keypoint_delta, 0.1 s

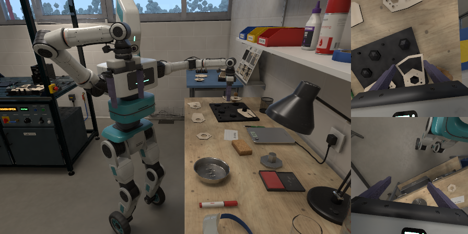R -196 286 816, 0 100 0, 62 0 79, 128. L 383 525 1519, -1 100 1, 15 -1 99, 97. Base. Camera 592, -1 41 91, 100 2 0

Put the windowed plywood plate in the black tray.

L505519498487500492515501510 B500500500
